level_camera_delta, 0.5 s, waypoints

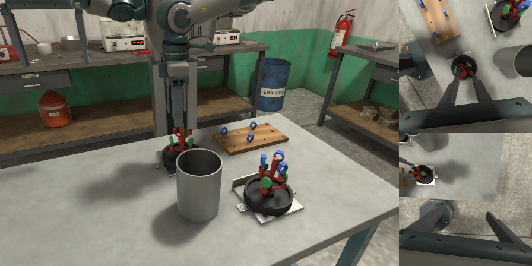R -356 182 655, 0 100 0, -95 0 -32, 128. L -54 332 640, 0 100 0, 18 0 -98, 41. Base. Camera 480, 1 51 86, 100 -2 0

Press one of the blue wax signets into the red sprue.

R501500500500500501500 L596476539501550500500 B500500500
